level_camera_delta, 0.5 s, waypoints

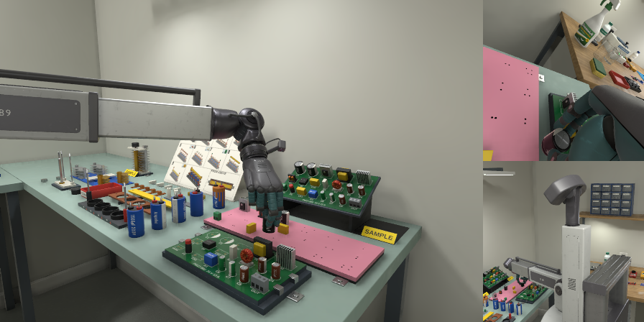R 63 247 643, 1 100 0, 28 0 -96, 23, tips 14 28 122, 24 66 123, 6 67 122, -8 28 65, -17 31 56. Base. Camera 312, 0 18 98, 100 0 0

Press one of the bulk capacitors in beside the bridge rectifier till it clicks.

R406499506500555501485t501511497i498495499m500494498r500500498l500500501 B500500500
